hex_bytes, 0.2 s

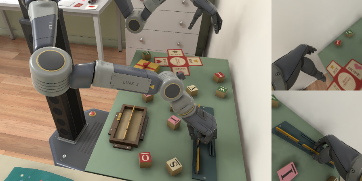R 201 599 472, 0 100 0, 98 0 -22, 16, tips 15 31 125, 24 63 125, 7 62 125, -10 40 66, -21 39 60. L 301 454 962, 0 100 0, -95 0 32, 96, tips 15 12 123, 21 -106 124, 4 -106 125, -13 -107 122, -28 -104 102. Base. Camera 626, 0 65 76, 100 1 0

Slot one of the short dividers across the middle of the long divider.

800800800800800800E5F80084F8008007BA7FE8007D07FD800800800800800800800800800800800800000800800800800800800800800800800800800800800800800800800
